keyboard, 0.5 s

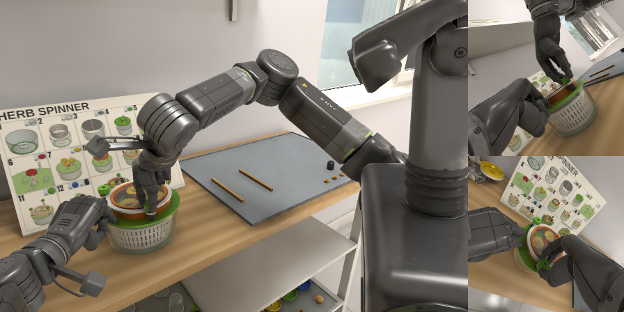R -163 337 523, 0 100 0, -51 -1 86, 14, tips 14 31 123, 24 59 125, 4 60 125, -10 43 56, -22 42 51. L -240 372 504, 12 64 76, -10 77 -63, 0, tips 21 -44 80, 17 -51 125, 6 -44 74, -10 -40 66, -22 -39 60. Base. Camera 467, 1 40 92, 100 -2 0

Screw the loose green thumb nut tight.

R> q4 z4 thumb -11 -30 12 index 3 15 6 middle -1 16 8
